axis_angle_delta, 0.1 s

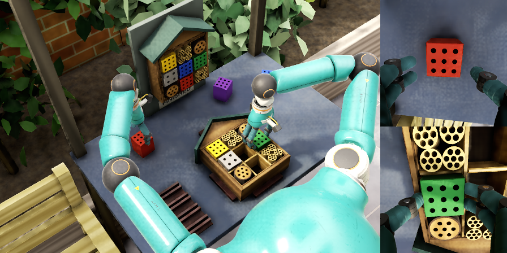R 396 -226 88, -2 1 -100, 1 100 1, 49, tips 0 -33 145, 12 32 147, -12 32 146. L 659 68 97, 1 -6 -100, -100 -9 -1, 71, tips 0 45 145, 12 -44 146, -12 -44 146. Base. Camera -215 451 1222, 54 -36 -76, -61 -79 -5

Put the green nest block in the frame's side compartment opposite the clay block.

right position: 0.0 0.0 -0.4; rotation: 0.61 -0.78 0.13 0.1; gripper: 3.4; thumb: 0.0 1.7 -0.5; index: 0.0 -1.5 -0.3; middle: 0.0 -1.3 -0.3
left position: 0.0 0.0 0.0; gripper: 7.2; thumb: 0.0 0.0 0.0; index: 0.0 0.0 0.0; middle: 0.0 0.0 0.0
